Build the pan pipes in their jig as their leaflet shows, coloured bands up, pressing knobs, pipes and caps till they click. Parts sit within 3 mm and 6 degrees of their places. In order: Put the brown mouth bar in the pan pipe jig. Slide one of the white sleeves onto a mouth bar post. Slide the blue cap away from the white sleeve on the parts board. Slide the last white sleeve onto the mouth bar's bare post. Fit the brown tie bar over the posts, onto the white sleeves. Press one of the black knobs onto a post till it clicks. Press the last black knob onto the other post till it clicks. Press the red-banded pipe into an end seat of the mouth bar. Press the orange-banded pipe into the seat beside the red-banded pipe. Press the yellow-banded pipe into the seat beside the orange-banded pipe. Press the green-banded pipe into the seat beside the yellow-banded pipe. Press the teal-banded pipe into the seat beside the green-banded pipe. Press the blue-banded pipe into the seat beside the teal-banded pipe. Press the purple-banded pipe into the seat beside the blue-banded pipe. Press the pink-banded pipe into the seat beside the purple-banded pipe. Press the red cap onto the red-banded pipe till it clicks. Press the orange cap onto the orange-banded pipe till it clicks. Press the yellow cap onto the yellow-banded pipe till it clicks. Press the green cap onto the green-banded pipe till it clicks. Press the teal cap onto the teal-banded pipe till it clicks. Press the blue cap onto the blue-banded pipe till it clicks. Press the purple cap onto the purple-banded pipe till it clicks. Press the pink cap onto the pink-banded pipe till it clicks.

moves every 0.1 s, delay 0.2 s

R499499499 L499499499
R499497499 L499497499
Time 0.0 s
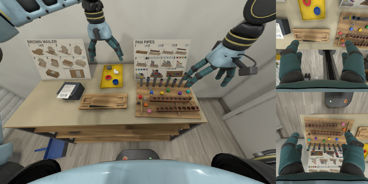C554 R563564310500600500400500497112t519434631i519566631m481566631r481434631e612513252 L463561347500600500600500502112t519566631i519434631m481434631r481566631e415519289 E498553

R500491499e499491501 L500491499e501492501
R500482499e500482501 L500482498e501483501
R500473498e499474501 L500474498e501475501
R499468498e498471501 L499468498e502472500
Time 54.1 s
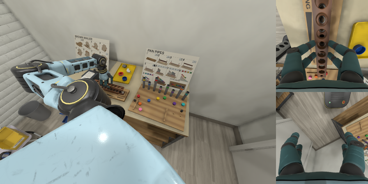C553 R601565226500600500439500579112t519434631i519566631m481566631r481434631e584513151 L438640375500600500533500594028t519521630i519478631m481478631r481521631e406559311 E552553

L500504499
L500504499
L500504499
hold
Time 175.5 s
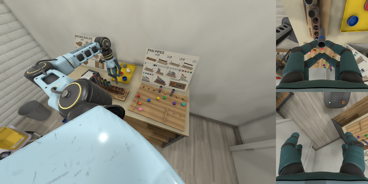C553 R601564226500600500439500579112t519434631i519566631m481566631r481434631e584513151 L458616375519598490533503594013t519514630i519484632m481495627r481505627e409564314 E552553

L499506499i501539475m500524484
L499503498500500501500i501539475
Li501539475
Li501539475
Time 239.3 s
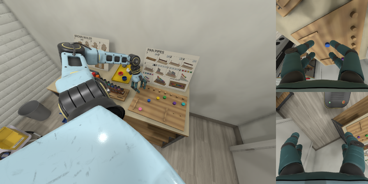C553 R601563226500600500439500579112t519434631i519566631m481566631r481434631e583513151 L508638359518595476578501562038t519527631i519473631m481473631r481528631e434571337 E552553

L574524480503509501500
L561519483
L544514487
L525508491
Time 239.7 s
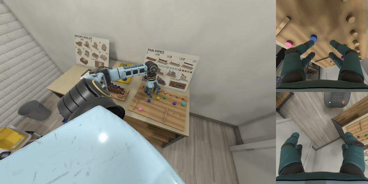C553 R601564226500600500439500579112t519434631i519566631m481566631r481434631e583513151 L533647353513596477586501552038t519527631i519473631m481473631r481528631e457590336 E552553

L512504495
hold
hold
hold
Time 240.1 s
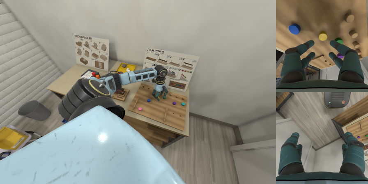C553 R601563226500600500439500579112t519434631i519566631m481566631r481434631e583513151 L542650350513597477586500551038t519527631i519473631m481473631r481528631e463592335 E552553

L499510500t500498500i500502500m500502500r500497500
L499519500t500496499i500505499m500505499r500494499
L499521500t500489497i500517495m500516496r500483495
L499515500t500496499i500506499m500505499r500494499
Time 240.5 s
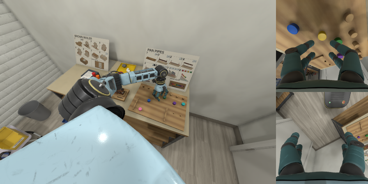C553 R601564226500600500439500579112t519434631i519566631m481566631r481434631e583513151 L543652350513597478586500551037t519527631i519473631m481473631r481526631e464593335 E552553

L499508500t500491498i500514496m500514496r500486496
Lt500505502i500493502m500493502r500507502
Li500491503r500508502
Lt500506502i500490503
